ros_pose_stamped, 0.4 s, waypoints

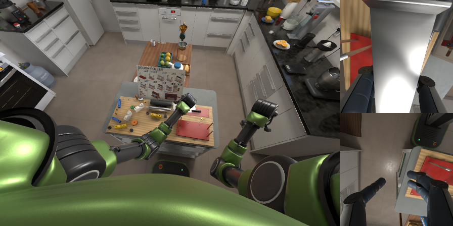R 428 -444 1163, 0 0 -100, -30 95 0, 46, tips 0 -32 145, 12 31 147, -12 31 147. L 556 -42 1045, 0 0 -100, 99 13 0, 1, tips 0 8 145, 12 -10 146, -12 -10 146. Base. Head 8 62. Camera 98 7 1825, 46 6 -88, 13 -99 0
right_pose: {position: {x: 0.4279, y: -0.4439, z: 1.1630}, orientation: {x: -0.152, y: 0.988, z: 0.000, w: 0.001}}
right_gripper: {position: 0.0460}
right_thumb: {thumb_x: 0.0000, thumb_y: -0.0321, thumb_z: 0.1455}
right_index: {index_x: 0.0115, index_y: 0.0310, index_z: 0.1466}
right_middle: {middle_x: -0.0115, middle_y: 0.0310, middle_z: 0.1466}
left_pose: {position: {x: 0.5556, y: -0.0422, z: 1.0449}, orientation: {x: -0.658, y: -0.753, z: -0.002, w: 0.001}}
left_gripper: {position: 0.0007}
left_thumb: {thumb_x: 0.0000, thumb_y: 0.0082, thumb_z: 0.1446}
left_index: {index_x: 0.0115, index_y: -0.0096, index_z: 0.1462}
left_middle: {middle_x: -0.0115, middle_y: -0.0095, middle_z: 0.1462}
base: {forward: 0.0000, left: 0.0000, turn_left: 0.000}
head: {pan: 0.133, tilt: 1.081}

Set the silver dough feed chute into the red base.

right_pose: {position: {x: 0.4278, y: -0.4434, z: 1.1631}, orientation: {x: -0.152, y: 0.988, z: 0.002, w: 0.001}}
right_gripper: {position: 0.0464}
right_thumb: {thumb_x: 0.0000, thumb_y: -0.0319, thumb_z: 0.1450}
right_index: {index_x: 0.0115, index_y: 0.0310, index_z: 0.1475}
right_middle: {middle_x: -0.0115, middle_y: 0.0310, middle_z: 0.1475}
left_pose: {position: {x: 0.5050, y: -0.1333, z: 0.9988}, orientation: {x: -0.723, y: -0.691, z: 0.002, w: -0.002}}
left_gripper: {position: 0.0000}
left_thumb: {thumb_x: 0.0000, thumb_y: -0.0055, thumb_z: 0.1377}
left_index: {index_x: 0.0115, index_y: 0.0015, index_z: 0.1414}
left_middle: {middle_x: -0.0115, middle_y: 0.0016, middle_z: 0.1414}
base: {forward: 0.0003, left: 0.0004, turn_left: 0.001}
head: {pan: 0.137, tilt: 1.081}
